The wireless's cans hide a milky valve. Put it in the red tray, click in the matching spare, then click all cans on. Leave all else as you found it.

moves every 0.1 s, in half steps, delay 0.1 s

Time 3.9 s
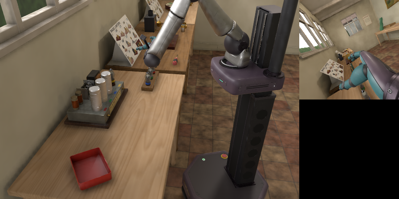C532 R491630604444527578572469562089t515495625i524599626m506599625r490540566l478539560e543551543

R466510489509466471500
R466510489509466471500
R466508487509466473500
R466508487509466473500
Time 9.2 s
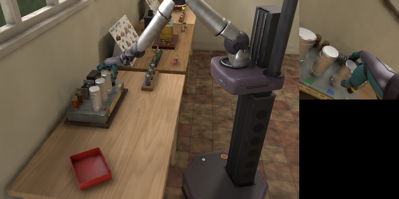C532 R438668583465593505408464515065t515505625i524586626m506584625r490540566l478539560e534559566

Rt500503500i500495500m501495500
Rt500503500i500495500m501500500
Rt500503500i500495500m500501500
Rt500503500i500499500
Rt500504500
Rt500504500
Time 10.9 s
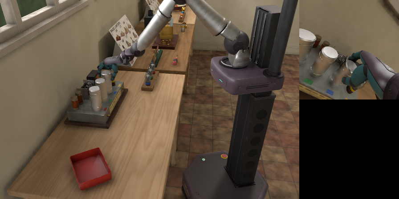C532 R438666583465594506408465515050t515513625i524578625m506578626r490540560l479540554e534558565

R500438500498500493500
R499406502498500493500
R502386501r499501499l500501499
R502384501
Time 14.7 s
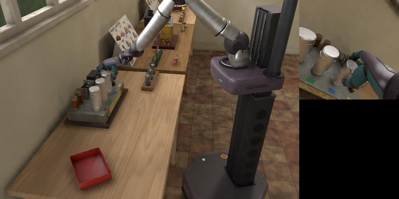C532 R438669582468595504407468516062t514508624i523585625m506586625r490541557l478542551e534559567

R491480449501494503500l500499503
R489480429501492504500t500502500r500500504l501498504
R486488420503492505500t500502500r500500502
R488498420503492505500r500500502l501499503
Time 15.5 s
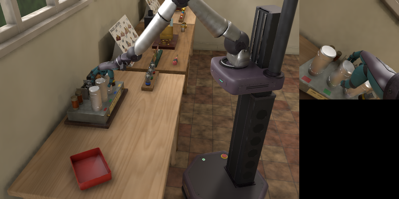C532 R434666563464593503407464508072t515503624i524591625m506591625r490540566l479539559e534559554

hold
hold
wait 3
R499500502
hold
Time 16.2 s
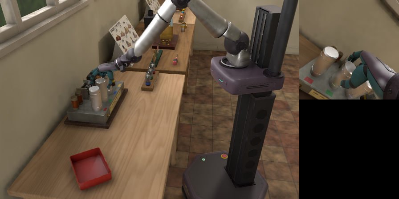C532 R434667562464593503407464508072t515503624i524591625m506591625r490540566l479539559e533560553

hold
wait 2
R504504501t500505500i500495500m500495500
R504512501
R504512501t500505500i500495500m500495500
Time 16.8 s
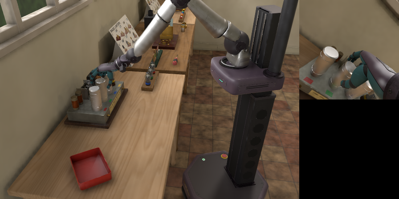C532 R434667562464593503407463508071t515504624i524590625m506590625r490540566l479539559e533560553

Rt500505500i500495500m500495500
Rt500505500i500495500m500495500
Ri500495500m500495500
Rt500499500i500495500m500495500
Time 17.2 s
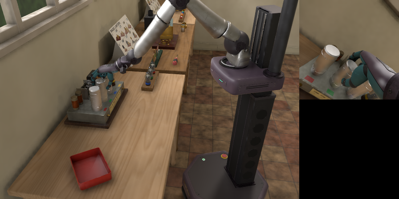C532 R434669562464593503407464508058t515510624i524583625m506583625r490540566l479539559e532561553

Rt500499500i500495500m500495500
Ri500495500m500500499
Rt500508500i500498500m500498500
Rt501522498i499493499m500492498r500500497l500501498
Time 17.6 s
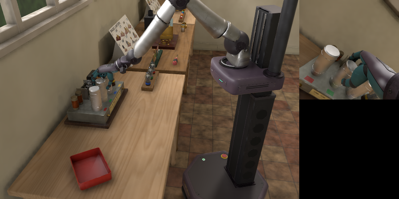C532 R434669562464593503407463508055t515509624i524578625m506580625r490540566l479539559e532561553

Rt502533494i498487498m500486497l501500497
Rt503534492i498484497m500484495r500500497l501501497
Rt503534492i498482497m499482495r500500497l501501497
Rr500500497
Rr500500497l500500498
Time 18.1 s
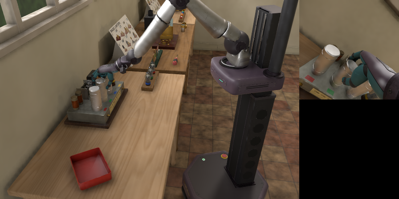C532 R434669562464593503407464508050t515513624i524578625m506579625r490540563l479540556e532561553

Rr500500497l500500498
hold
R501494503t503534491r500501497l500501498
R502488501
R502482501
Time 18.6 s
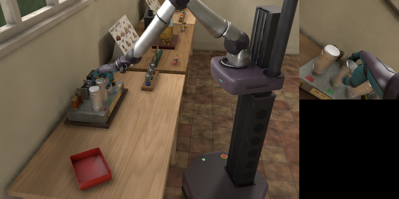C532 R434669562465593503407465508050t515513624i524577625m505578625r490541558l479540553e532561553

R502472501499500502500r499501499l500501499
R501458503499500497500
R499438502498500493500
R499406502r500501499
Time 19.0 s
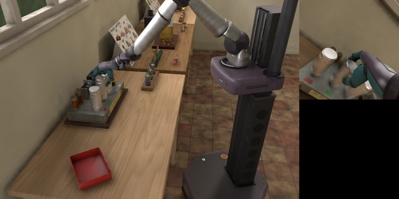C532 R434663562465594503407465508050t515513624i524577625m505578625r490542557l478542551e534559554

R502386501499500496500
R504386501
R504400501
R502432501
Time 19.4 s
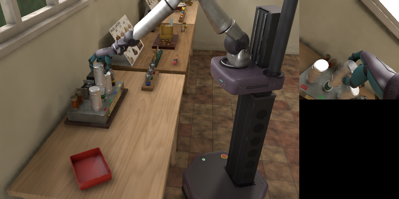C532 R434645562467595503406467508049t515513624i524577625m505578625r490542556l478542551e543549555

R502458501
hold
hold
hold
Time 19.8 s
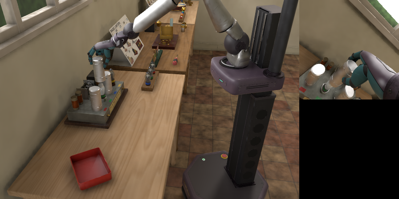C532 R434638562468595503406468508049t515513624i524577625m505578625r490542556l478542551e548546556

hold
R520488498
R538480493500498500500
R565484487
R581504482
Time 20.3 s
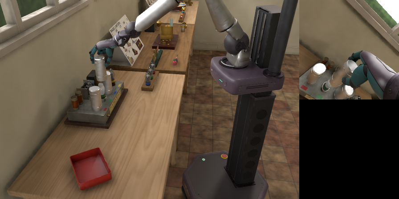C532 R437636561468595502406467508049t515513624i524577625m505578625r490542556l478542551e550544555

R586542479500498500500
R583576478
R574604480500498500500
R563616480500498500500
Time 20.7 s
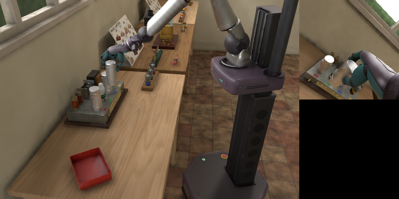C532 R452644557467594502406467507049t515513624i524577625m505578625r490542556l478542551e556540552

R554622484500496500500e440548470
R547626486e429560471
R540626486e424570474
R535622488502498501500
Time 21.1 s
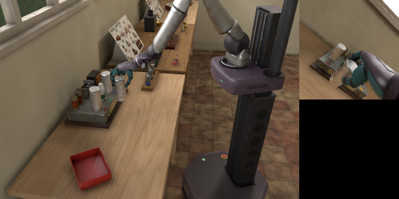C532 R461666554467594502406467505049t515513624i524577625m505578625r490542556l478542551e547547548

R526604491
R519582493
R511556497
R506536500
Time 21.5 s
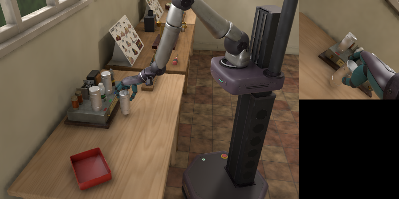C532 R465683552467594502406467504049t515513624i524577625m505578625r490542556l478542551e535560544

R502520501
hold
hold
hold
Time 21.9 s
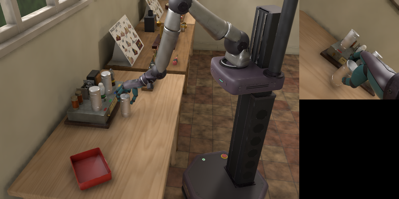C532 R465687552467594502406467504049t515513624i524577625m505578625r490542556l478542551e532564543

Rt501518498i499491499m501492499
Rt500499500i500499500m500499500
Rt500498500i500502500m500502500
Rt500496500i500504500m500504500
Rt500492500i500511500m500511500r500499502l500499501
Ri500510500m501511500r500499504l500498504
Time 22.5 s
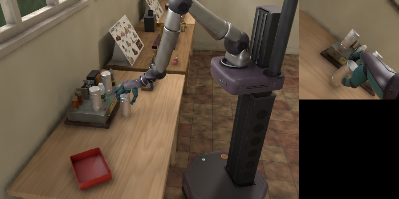C532 R465687552467594502406467504056t515509624i524580626m505581625r490542556l478542551e532564543

Rt500497500i500506500m501505500l500499503
Rt500501500r500499506l501499506
R501496503
Rt500502500r500499505
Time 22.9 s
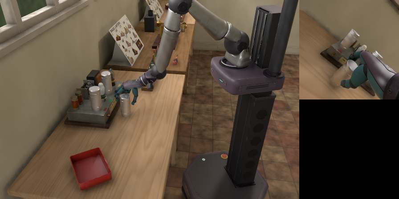C532 R465687552467594502406467504069t515505624i524588626m506588625r490541562l478540556e532564543

R501494503r500500502l500500502
R502494501r500500502
R502484501
R502468501
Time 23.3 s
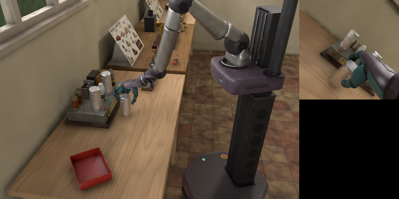C532 R465686552467594502406467504067t515506624i524588626m506588625r490540566l479540559e532563543

R501446503
R499432502
R487422506499502502500l500499500
R465420512502506501500
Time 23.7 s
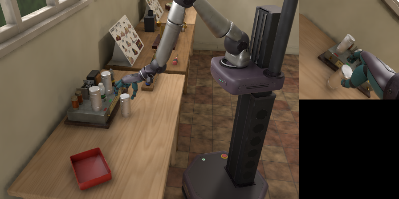C532 R465677552467594502406467504067t515506624i524588626m506588625r490540566l478540559e537557544

R439420518502510501500
R417426524504512501500
R404432530504514501500
R395442532506514502500
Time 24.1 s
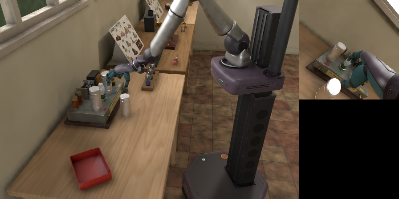C532 R454664555466594506406466509067t515506624i524588626m506588625r490540566l478539559e543551544

R400454529504512501500
R414470527504510501500
R438490522
R467512512
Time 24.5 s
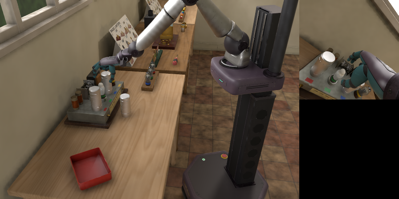C532 R437657561467594510407466515067t515506624i524588626m506588625r490540566l478539559e541554541

R488520505
hold
hold
hold
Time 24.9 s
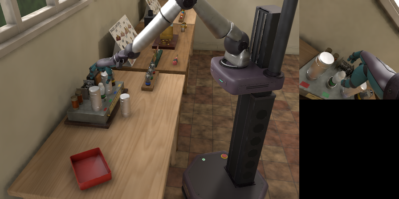C532 R434660561467594511407465515067t515506624i524588626m506588625r490540566l478539559e537558541

R501500503
hold
R501508503500502500500t500505500i500496500m500495500
R501524503
R502544501t500505500i500496500m500495500
R501562503t500504500i500496500m500495500
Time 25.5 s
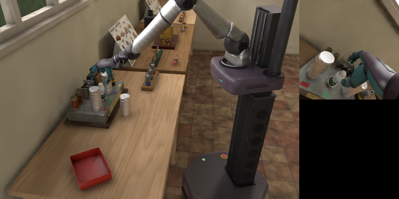C532 R434661562467594511408465516061t515509624i524585626m506584625r490540566l478539559e537559540

R501566503t500504500i500496500m500495500
R501556503t500504500i500495500m500495500
R502536501t500504500i500495500m500495500
R502518501t500504500i500495500m500495500
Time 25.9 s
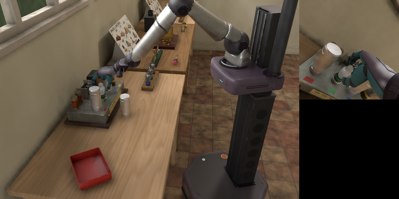C532 R434672562467594511407466516051t515514624i524580626m506579625r490540566l478539559e532566540

Rt500504500i500494500m500495500
Rt500504500i500494500m500495500
Rt500504500i500494500m500495500
Rt500504500i500494500m500495500
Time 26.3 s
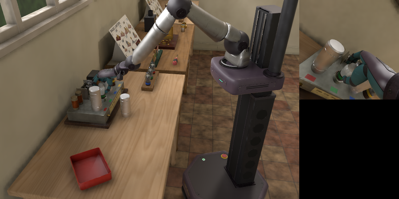C532 R434675562467594511408465516040t515518624i524573626m506573625r490540566l478539559e530567539

Rt500504500i500494500m500495500
Rt500499500i500494500m500499500
Rt500501500i500498500m500499500
Rt501516497i499492498m500492497r500500499l501501499
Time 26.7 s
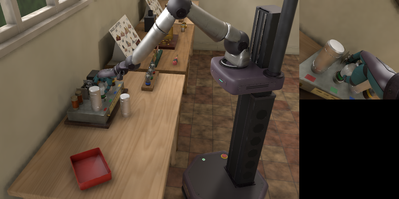C532 R433675562467594511408465516034t515520625i524567626m506569626r490540566l478539559e530567539

Rt503531491i498486495m500485494r500500497l501501497
hold
Rt502530490i498485495m499484494r500500497
Rt502529491r500500497l500500498
Rl500500498
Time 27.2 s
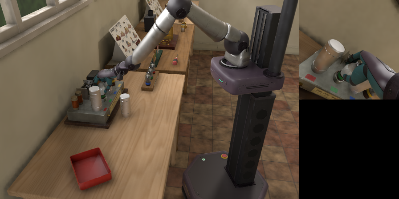C532 R434675562467594511407466516029t515523624i525566625m506568626r490540562l479540556e530567539

Rr500500497l500501498
Rr500500497l501501498
hold
Rr500501497l500501498
hold
R503496503
Rr500501499l500501499
hold
Rt503533488i496483494m500482492r499501499l500500499
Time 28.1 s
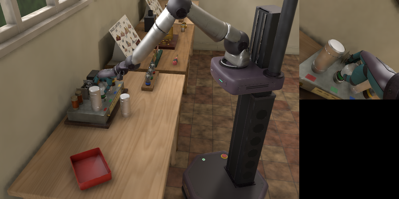C532 R434675562467594511407466516028t515524624i524565625m506568626r490542556l478542551e530567540

Rt504536486i496482494m500480492r499501499
Rt504540483i496480492m500479490
R501494503
R501490503t504539484m499478490
R501484503i496479492r500501500
R501480503501500503500
R503472503
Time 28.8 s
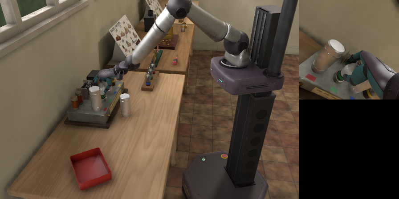C532 R434674562468594511407466516028t515524624i524565625m506567626r490543556l478542551e531567540

R511470499499498502500
R521462494497498501500
R543448478494494500500t503533488i498484495m499483493r500500499
R560436456490490497500t502529491i498486496m499485495
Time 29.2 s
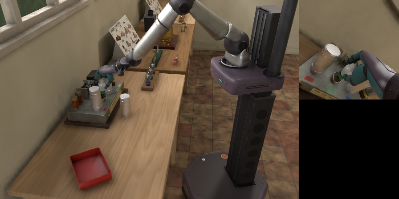C532 R436668561467594510408465516028t515523624i523565625m506567625r490543556l478542551e533563540

R564438426489484496500t502529490
R558448403487482496500t503533488i498484495m500483493
R543466384485480495500t503537486i498482494m500481492
R530480375483480495500t504540483i497480492m500479490
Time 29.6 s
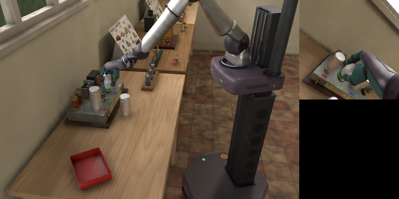C532 R446658548468595501406468509028t515524624i524565625m505567625r490543556l478542551e543551543

R518492371482480496500t503536486i497482494m500481492
R510500369482480496500t502529490i497487495m500485494
R502508368482480496500i498487496
R498512369480478496500
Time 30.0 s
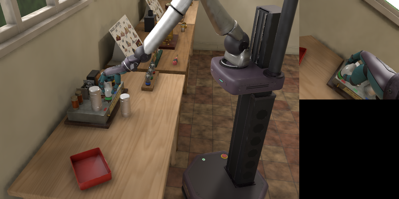C532 R449657524471595488404471501028t515523624i524564625m506567625r490543556l478542551e546549541

R493518372480478496500
R490522373480478496500t502531489i497486495
R486524374480478496500t503535487i497484495m500483493
R484528373480478496500t503538485i497482494m500481492
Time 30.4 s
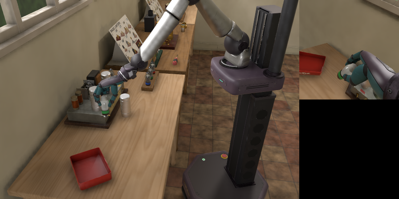C532 R447661501476593474404473492028t515523624i524564625m506567625r490543556l478542551e541554541

R481530374480478496500t504540483i497481493m500480491
R481532374480478496500m499480491
R479534376482480496500
R476536379482482496500
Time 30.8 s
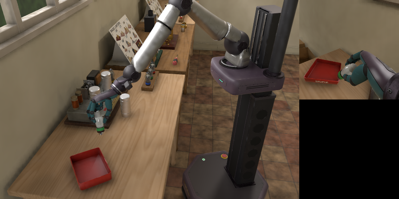C532 R444666478483590461405474482027t515524624i525564625m506567625r490543556l478542551e532565542

R475540376484482497500
R473542380484482497500
R476542391486484498500
R479540409488488498500
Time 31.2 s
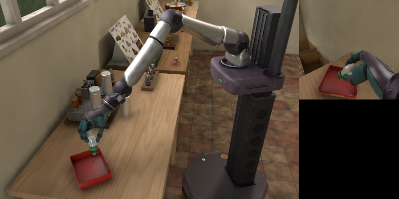C532 R440673455490587451407475474027t515524624i525564625m506567625r490543556l478542551e523582539

R487540443
R494538473
R498526493497498501500
Rt503533488i497485495m500483493
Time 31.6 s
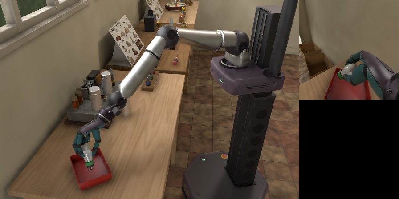C532 R437681445493585448408475471027t515524624i525564625m506567625r490543556l478542551e519597536

Rt503529491i497488496m500485495
Rt503529490
hold
R504500501t502526492i497489496m500487495
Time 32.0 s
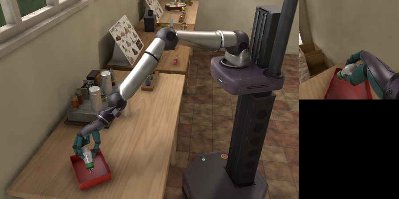C532 R437682445493585447408474471027t515523624i524564625m506567626r490543556l478542551e518600537

R504516501t502520494i498491497m500490496
R506536502t501516496i498493498m500492497
R505554504t501513497i499495499m500493498
R503560505t501511498i499496499m501494498
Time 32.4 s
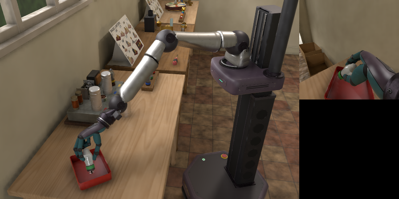C532 R437685445493585447408474470028t515523624i524565625m506567625r490543556l478542551e518602537

R499554510498502499500t501509498i499497499m501495498
R496542513t501508499m501496499
R493530521m500496499r500500501
R492522525t500507499i499498500r500500502l501500501
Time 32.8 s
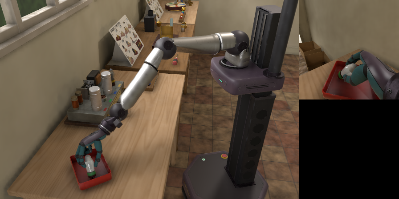C532 R437695446493584447408474471030t515522624i524565625m507568625r490543556l478542551e517611538

R490522524r500499502l501499502
R493526523r500499502
R494526519t500506499m500496499l500499502
R495526517r500500501
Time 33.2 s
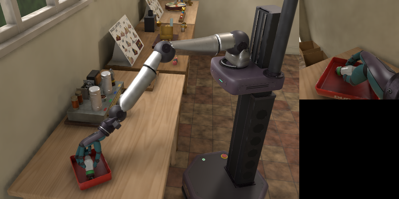C532 R435699450493584447408474471029t515523624i523565626m507567626r490542558l479541553e516617541

R496516511r500500501
Rt499505499
hold
Rr500500501l501500501
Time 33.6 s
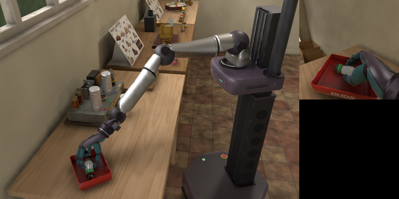C532 R434702452493584446408474471028t515523624i523565626m507567626r490542559l478540554e515621543

hold
Rt500504499i500499499m500497499
Rt500501500i500499500m500499500l500500499
Rt500499500i500501500m500501500r500500499
Rt500497500i500504500m500503500
